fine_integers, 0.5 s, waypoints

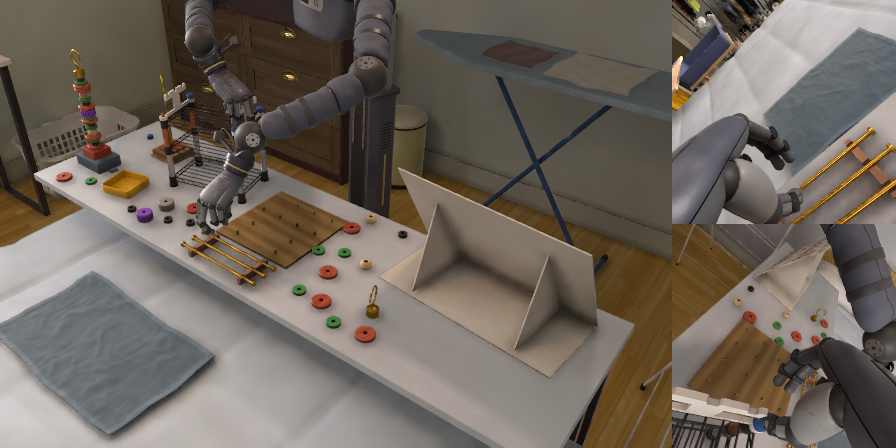R 485 222 251, 0 -1 -100, -30 95 -1, 29, tips 15 25 125, 24 68 125, 6 69 125, -10 40 66, -22 39 60. L 661 421 114, 0 0 -100, -99 -17 0, 27, tips 15 -26 124, 24 -68 126, 7 -68 126, -10 -40 66, -21 -39 60. Base. Camera 1144 1617 982, -47 -68 -57, -83 56 0
48484,22241,25083,-4734,31055,-111,2886,1520,2457,12533,2395,6828,12485,602,6858,12507,-1001,4021,6600,-2154,3880,5962,66070,42058,11377,24005,-20211,20,2738,1498,-2578,12390,2350,-6815,12570,665,-6818,12550,-973,-3990,6612,-2137,-3908,5965,0,0,0

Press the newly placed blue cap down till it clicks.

48993,20144,23684,-4732,31063,8,2890,1500,2418,12508,2393,6833,12483,597,6796,12503,-1007,4066,6543,-2064,3905,5998,66007,41985,11482,24014,-20216,19,2703,1511,-2562,12393,2347,-6809,12571,668,-6830,12556,-974,-3993,6625,-2080,-3907,5886,0,0,0
